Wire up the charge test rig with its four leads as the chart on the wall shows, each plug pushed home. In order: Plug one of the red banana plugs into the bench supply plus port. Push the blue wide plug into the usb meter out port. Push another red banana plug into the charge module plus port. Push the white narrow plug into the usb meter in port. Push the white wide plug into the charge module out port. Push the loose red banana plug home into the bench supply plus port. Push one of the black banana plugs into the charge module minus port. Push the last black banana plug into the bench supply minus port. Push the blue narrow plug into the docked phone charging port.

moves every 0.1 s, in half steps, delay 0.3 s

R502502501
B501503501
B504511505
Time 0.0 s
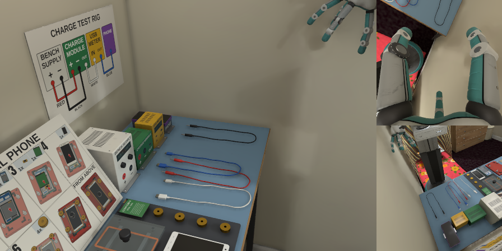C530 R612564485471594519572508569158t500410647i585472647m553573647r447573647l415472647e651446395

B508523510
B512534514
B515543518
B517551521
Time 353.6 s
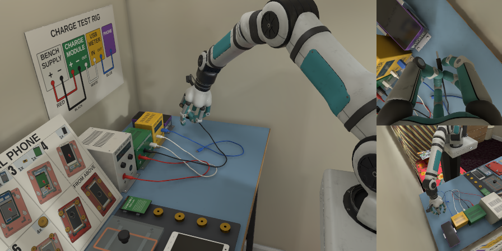C530 R499648517470594517582534453000t500499628i520493647m508510632r492506632l469490652e562540422

Ri496501498l505502497
Rl503501498
Ri497500498
hold
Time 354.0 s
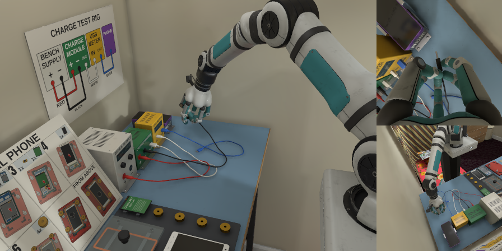C530 R499648517470594517582534453000t500499628i518494647m509510632r492506632l479493649e562540422

hold
Ri496500500
hold
Ri496501500
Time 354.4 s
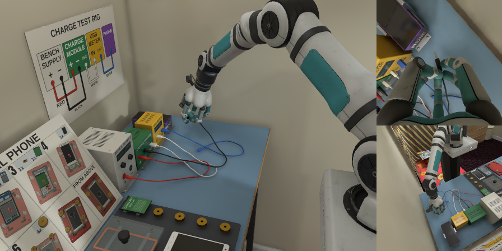C530 R499648517470594517582534453000t500499628i517494646m509510632r492506632l482494647e562540422

hold
Ri497502500
Ri496503499
hold
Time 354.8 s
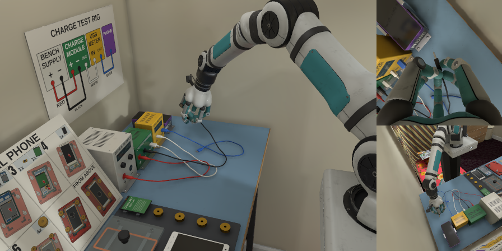C530 R499648517470594517582534453000t500499628i516494647m509509632r492506632l482494647e562540422

hold
hold
hold
hold
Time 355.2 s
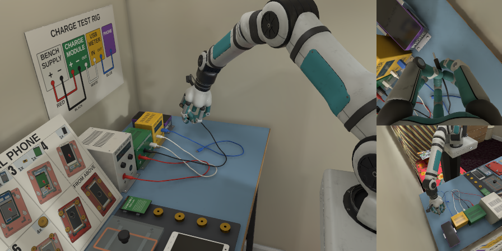C530 R499648517470594517582534453000t500499628i514496648m509509632r492506632l482494647e562540422

hold
hold
hold
hold
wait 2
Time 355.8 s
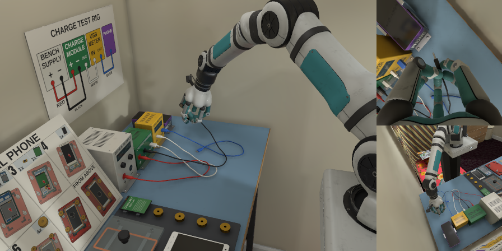C530 R499648517470594517582534453000t500499628i514496648m509509632r491506632l482494647e562540422

R504488481500498500500
R505476464497496500500
R505462446495496504500
R507456430492496507500
R505452419490494513500
R503456412487492518500
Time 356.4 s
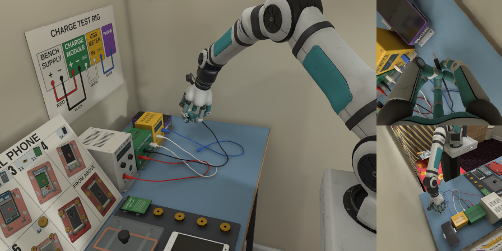C530 R500645512470594515582534454000t500499628i514496648m509509632r491506632l482494647e562536419

R498466409486492519500
R492478407485492521500
R486488405485492521500
R480496406485492521500
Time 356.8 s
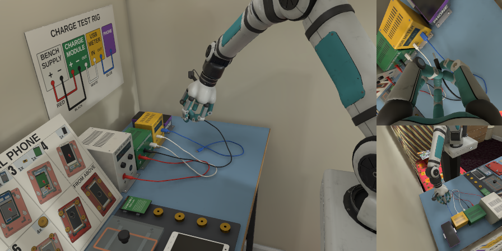C530 R500635494460591507580539455000t500499628i514497648m509509632r491506632l482494647e567523410

R478504406487490520500
R474512408487490520500
R470520410486492519500
R466526415486494519500
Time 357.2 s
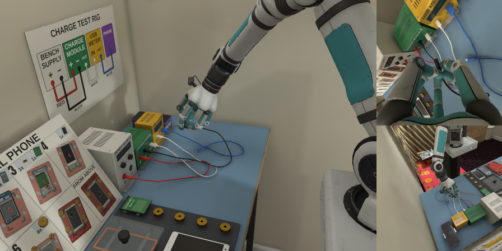C530 R495633474446584495576546455000t500499628i514497648m509509632r491506632l482494647e570516402

R460536423488494519500
R454546431490492517500
R447554441490490513500
R442554454494490508500
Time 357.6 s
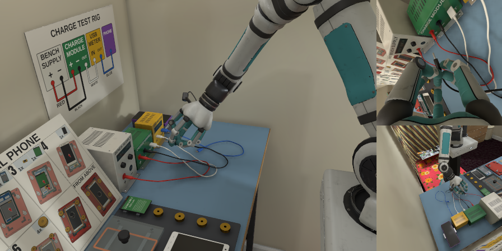C530 R486637455435575485572553455000t500499628i514497648m509509632r491506632l482494647e568515400

R442548474498490503500
R448540489500490503500
R458528499502492501500
R470518503502496501500
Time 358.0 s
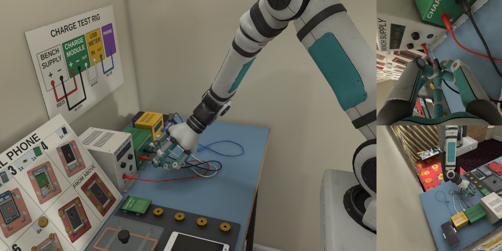C530 R473648443431568476571556457000t500499628i514497648m509509632r491506632l482494647e559522404

R486508502502498501500
R500504500
hold
hold
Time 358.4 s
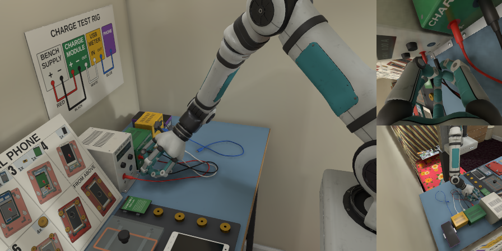C530 R464654443432568473572557461000t500499628i514497648m509509632r491506632l482494647e552529407

hold
hold
hold
R506500499
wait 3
R497498500500502500500
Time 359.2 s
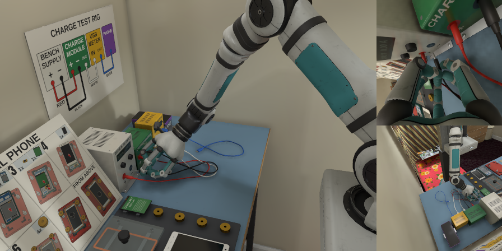C530 R465654444432568473572557461000t500499628i514497648m509509632r491506632l482494647e552530407

R492498504498504499500
R492498504498504499500
R496498502
R500498500500502500500
hold
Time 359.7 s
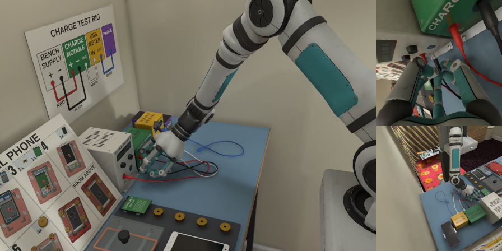C530 R463654444432568474572557460000t500499628i514497648m509509632r491506632l482494647e551530407

hold
R501500498
R500500500502502501500
R500500500
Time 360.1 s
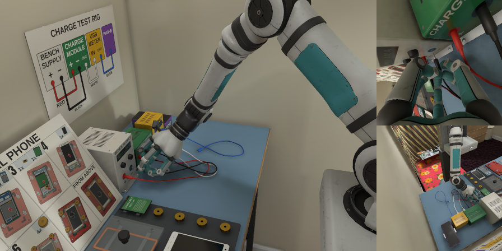C530 R462653445431568475571556458000t500499628i514497648m509509632r491506632l482494647e551530407

R500500500
R500500500
R500500500499500502500
R498500499
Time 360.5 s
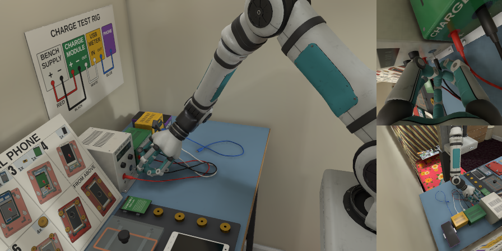C530 R462653445431568476571557458000t500499628i514497648m509509632r491506632l482494647e551530407

R498502499
hold
R503500500
hold
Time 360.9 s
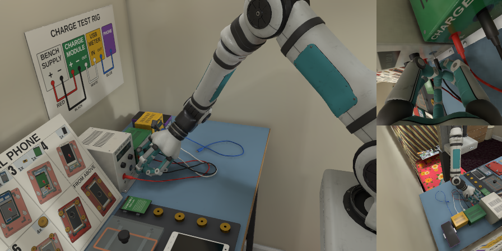C530 R461653446431568476570557458000t500499628i514497648m509509632r491506632l482494647e551530407

hold
R500502497500504500500
R497502498499510502500
R496500499500514503500
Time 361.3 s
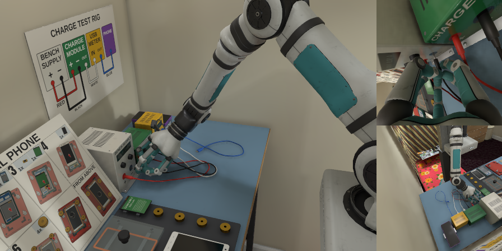C530 R461653446430568476570557458000t500499628i514497648m509509632r491506632l482494647e551530407

R497500500500516503500
R498500499
R500502500500504500500
hold
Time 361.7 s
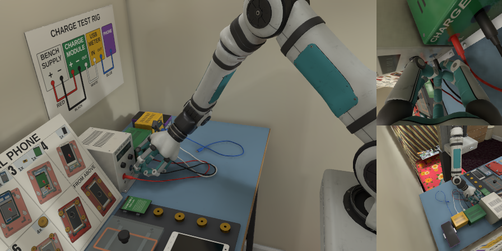C530 R460653446428567481566558452000t500499628i514497647m509509632r491506632l482494647e550530406

hold
R501500498502504501500i500498499
R498500499500510503500i501497498
R496500499500512503500i502496498
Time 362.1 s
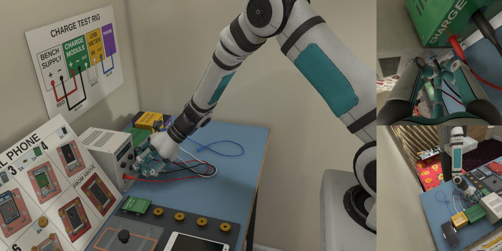C530 R459653446427567484564558450000t500499628i513497647m509509632r491506632l482494647e550529406

R494500501502510504500i502496498
R494500501501506506500i500500501
R493502502501504506500i499502501
hold
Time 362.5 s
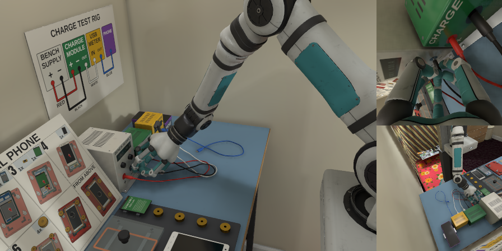C530 R458653447425566489560559446001t500499628i514494645m509510632r491506632l482494647e550528405

Ri499502500
R502500497
hold
hold
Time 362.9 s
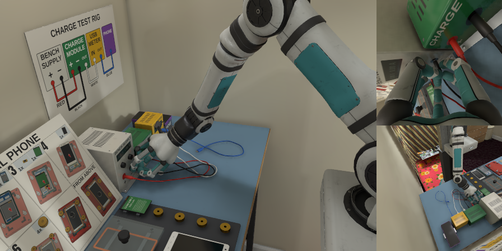C530 R457653447423564491557561445001t500499628i514495646m509510632r491506633l482494647e550529405

hold
hold
R499502502
R495502504500502500500
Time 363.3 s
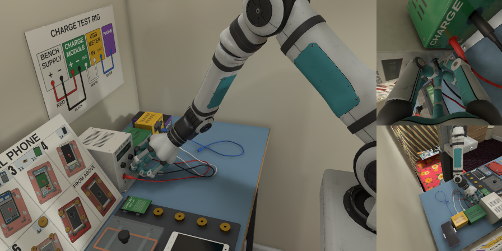C530 R457653447423564491557561445001t500499628i514495646m509510632r491506633l482494647e550528405

hold
hold
hold
R496502502
R492502504
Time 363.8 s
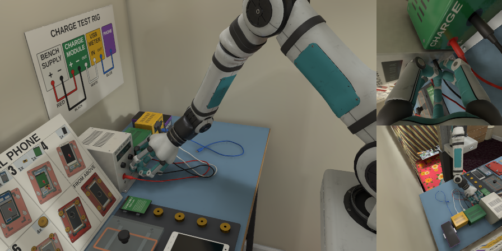C530 R457653447423564492557561445001t500499628i514495646m509510632r491506633l482494647e549529405

R489500504
R489500504
R489502504
hold
hold
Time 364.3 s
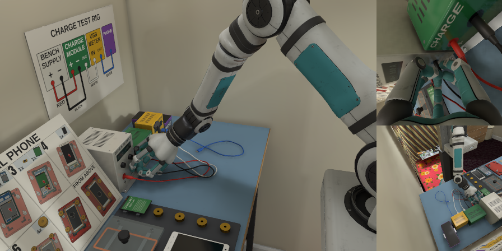C530 R457653447424564491557561445001t500500628i514495646m509510632r491507632l482494647e549529405

R488502506
R485502506
hold
hold
R492502504
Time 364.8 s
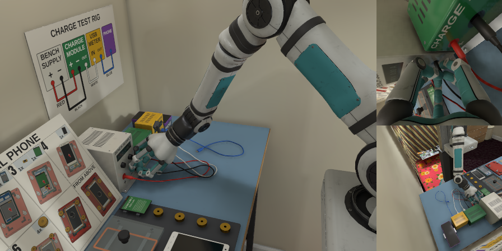C530 R456653448424564491557561445002t500500627i514495646m509510632r491508631l482494647e549529405

R499502502
R504502498
R508502496
R508502496
hold
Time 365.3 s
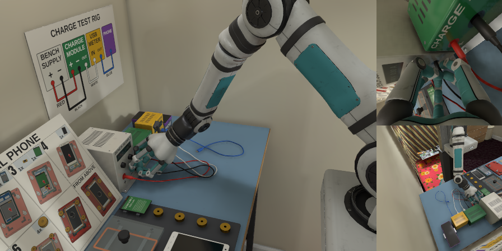C530 R456653447423564492557561445001t500500627i514495646m509510632r491508631l482494647e549529405

hold
Rt500501500i508498500m506508503r508494500l497499500
Rt500501500m505508499r496511508
Rt500500499m508515508r495516509
Ri504498501m508514508r493518509
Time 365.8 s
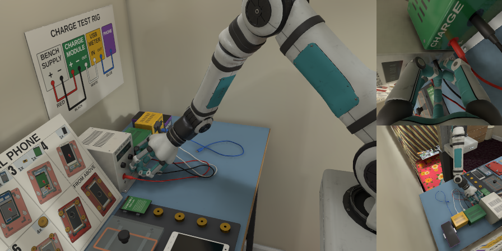C530 R457653447423564492557561445001t500499628i514495646m509509632r491506632l482494647e549529405

Ri505498502m504507506r495510506
Ri506498503m502503504r496504504
Ri507498503r497501503
Ri507498502
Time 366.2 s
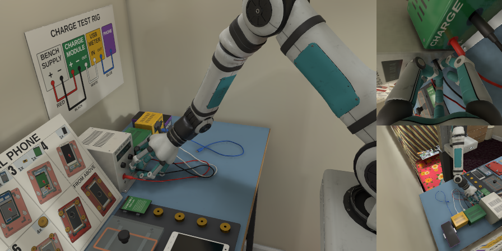C530 R457653447423564492557561445018t500499628i519494646m517522638r487519641l479493647e549528404

Ri506499501r499500501
Ri505501500
Ri503502499
Ri502503499
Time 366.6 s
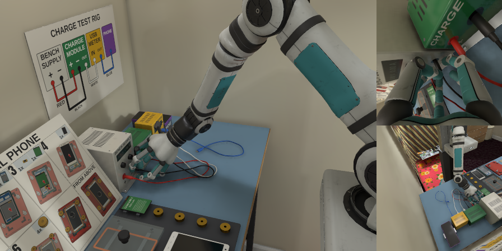C530 R457653447423564492557561445025t500499628i523492648m519525642r483523646l479493647e549528404

R504500501i501504499
R513492502i501504500
R523480502i502503502
R534468501i501500503
R547458497i499498501m499499502
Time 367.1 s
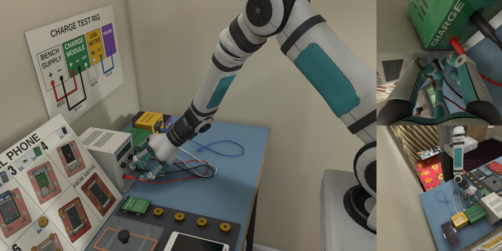C530 R457653447424564492557561445025t500499628i521494646m519525642r483523646l479493647e549528404

R561454498i498497500m498498503
R567456500i498498499
R546474499m499499502
R517492498m499499502
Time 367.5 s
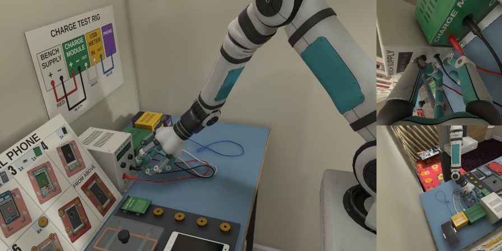C530 R464647448423564492557561445025t500499628i523495648m519525642r483523646l479493647e555523402

hold
hold
R518494513507492500500t500494503i530490506m507511498r492511498l470490507
R534488528516482499500t500479505i589471485m506508494r494508494l411471485
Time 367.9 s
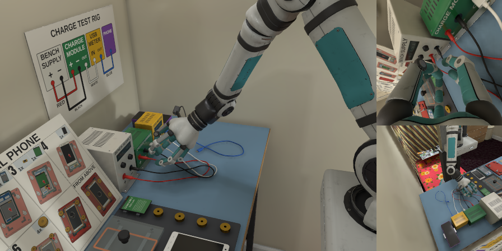C530 R473640447423564492557561445024t500499628i521493647m518524646r483523646l479493647e561517399

R550482547524472495500t500479504i587472480m503504490r497504490l413472480
R561478558530464493500i561480475m498497488r503497488
R567476567533458489500m495494492r505494492
R569480568534456488500m494492496r506492496
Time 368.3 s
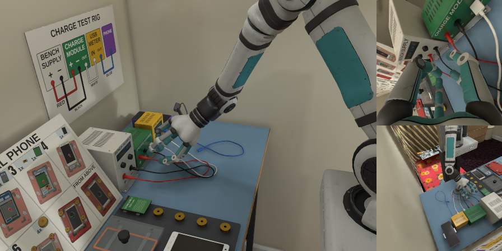C530 R476639450424564491560564452037t500492630i552483654m521529644r479529644l449483654e563517400

R569492568531456485500m495493499r505493499
R567506567529454481500r503496499
R563520566528454479500t500501500m500500499r500500499
R558532563525454476500t500504498i499500501m499499498r501499498l501500501
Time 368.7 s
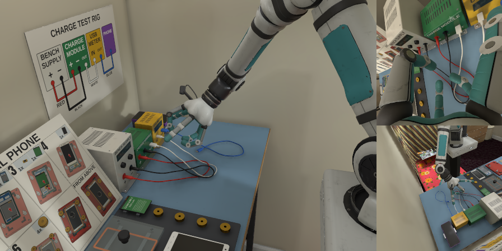C530 R489634464433573486574566489039t500477632i612464630m517524633r483524633l388464630e569517404

R553540557522452474500t500500501i501500500m499499500r501499501l499500500
R548546553519454474500t500501499i500500501m498498499r501498499l500500501
R543544547514466478500t500504497i495502504m496495497r503495497l504501504
R537540540509478484500t500499500i499500500m500500501r500499500l501500500
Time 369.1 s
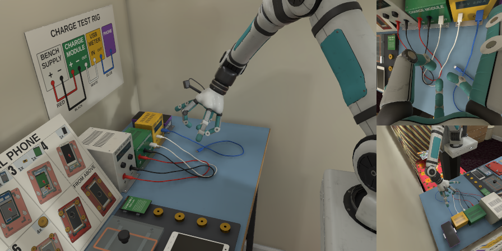C530 R503638479451585481580553528032t500478632i612463629m515520632r485520632l388464629e570523411

R530532530504490491500t500498502i502499498
R523524519502500497500m502502502l497499497
R514512508l498499498
R507504500500502500500
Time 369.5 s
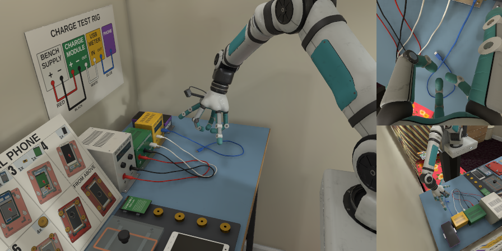C530 R513648490471593479576536554025t500480630i609465632m512517631r487517630l390464632e568533419

R502500497l496499496
hold
hold
hold
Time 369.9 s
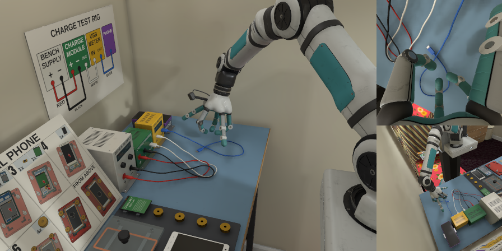C530 R516651493472594480577534554030t500477633i613463628m514519633r486518632l391464632e569536422

hold
R501498496
hold
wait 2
R502522497
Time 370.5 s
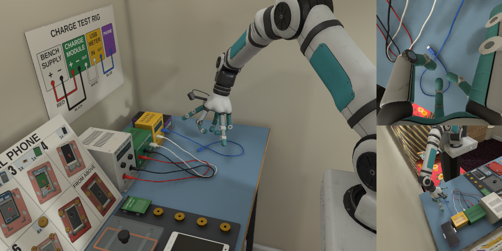C530 R516651493472594480577534554030t500477633i613463629m514519633r486518632l390465632e569536422

R502542497
R501544496
R501536496
R502528497
R502520497
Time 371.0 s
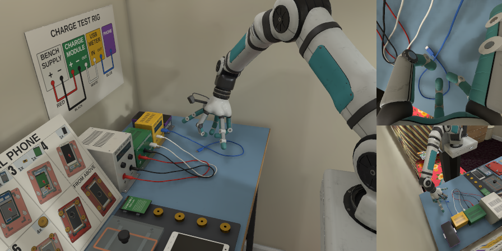C530 R516655493472594480577534554030t500477633i613463629m514519633r486518632l390465632e568538423

hold
R502502497
hold
hold
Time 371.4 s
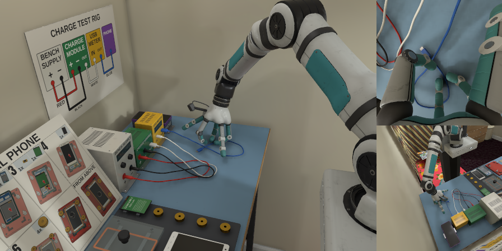C530 R516662493472594480577534554030t500477633i613463629m514519633r486518632l390465632e567542425

hold
R502502497
R502504497
hold
R502506497r500501501
hold
Rm500501501
hold
Rr501502501
Rt500502500m499500501r502500501l497499497
Rt500505500m497497501r503497501
hold
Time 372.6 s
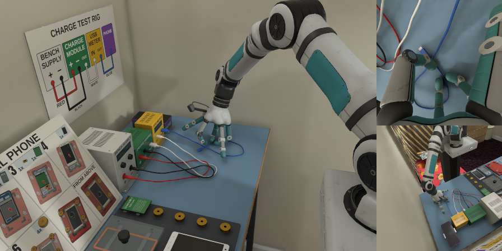C530 R516662493473594481577534554029t500477633i613463629m513518632r486518632l390465632e567542425

Rt500505500m497496500r504496500
R502506494t500505500m497496500r504496500
Rt500505500m497496500r504496500
Rt500505500m496496500r504496500
Rt500505500m496496500r504496500
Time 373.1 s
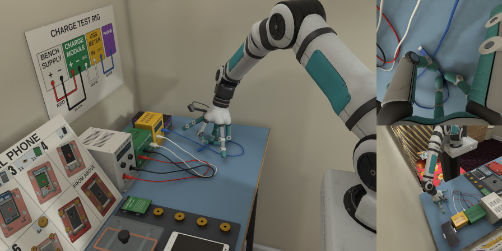C530 R516662493473594481577534554021t500482633i613463629m511515633r488515633l390464632e567542425

Rt500505500m496496500r504496500
Rt500505500m496496500r504496500
Rt500505499m496496499r504495500
Rt500505500m495495501r505494501
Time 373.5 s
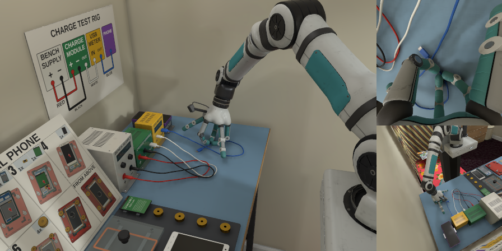C530 R516663493472594480577534554009t500489633i613463629m508510633r492510633l390464632e567542425

Rt500505500m495495501r505494500
R501504496t500506499m494495499r503499498
Rt500505498m495496497r504498497
R501508496t500505495i498501502m494496496r506495496l498499498
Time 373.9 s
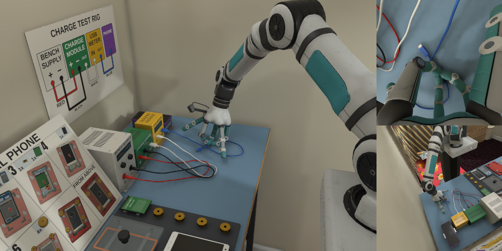C530 R516663493472594480577534554000t500494633i613463629m507506635r494506635l390464631e567542425

R502508494t500508492i495502505m493493494r509492494l501500501
Rt500511489i494502505m491490491r510490491l504501503
Rt500512489i494502505r510490490l507502505
Ri494502505l507502505
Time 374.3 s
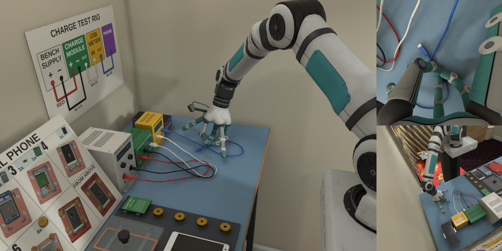C530 R516663493472594480577534554000t500495635i613463629m506505636r493505636l389464631e567542425

Ri494502505m490491491l506502505
Ri494502505l506502504
Ri494502504l506502504
hold
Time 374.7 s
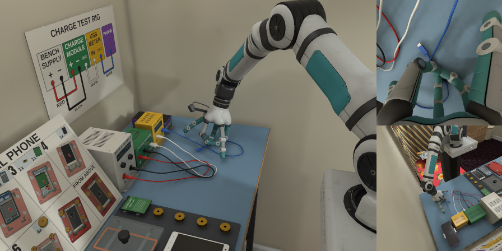C530 R516663493472594480577534554000t500495635i606466635m506504636r494504636l396466636e567542425

Rl505502503
Ri496501502l505502503
Ri495502503l505502503
Ri495502503l504501502
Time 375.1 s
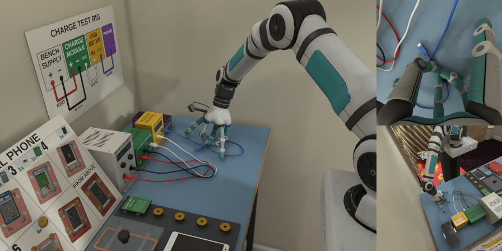C530 R516663493472594480577534554000t500495635i599468640m506504636r494504636l402468641e567542425

Ri495502502
hold
Ri497501501l502501501
R500502493i498501501
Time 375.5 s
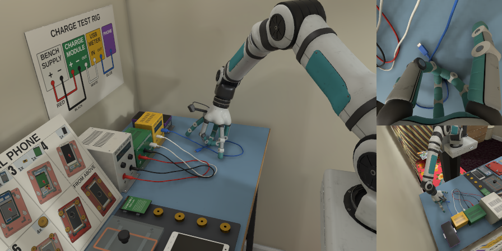C530 R516663493472594480577534554000t500495635i593470644m506504636r494504636l408470644e567542425

R500498493
R501494496l501500500
R502490497l501500500
R504486498
R504484498
R502480497
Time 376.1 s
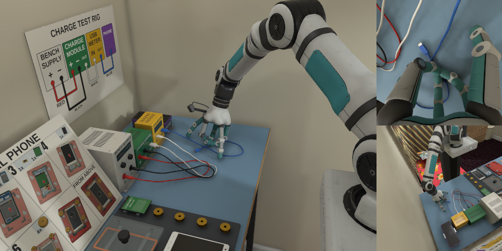C530 R515662492472594480577534554000t500495635i590471645m506504636r494504636l410471645e567542425

R502482497
hold
hold
hold
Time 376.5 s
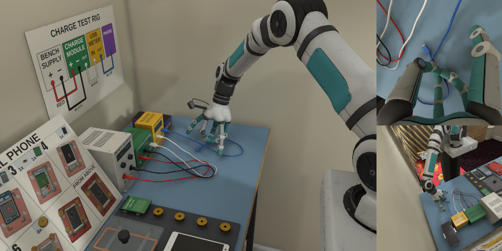C530 R516659493472594480577534554000t500495635i589471645m506504636r494504636l411471645e568540424

hold
hold
R507500500
R514500505
R520500513500502500500
